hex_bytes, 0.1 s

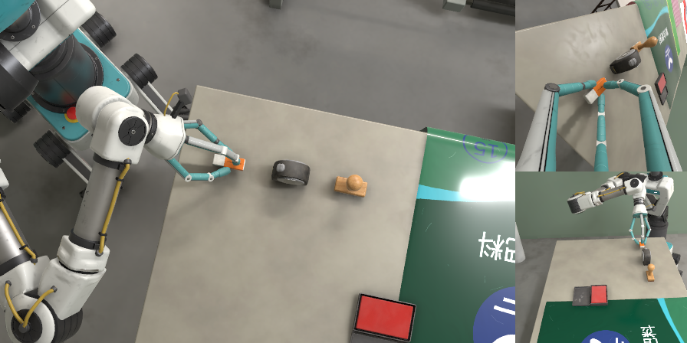R -44 1254 243, 69 71 -14, 18 -35 -92, 19, tips 0 -18 199, 10 6 198, -15 9 199. Camera 1292, 1 98 17, 100 -1 0

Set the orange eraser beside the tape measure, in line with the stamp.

7DB7E6825800800800FA180080080080080080080080E804
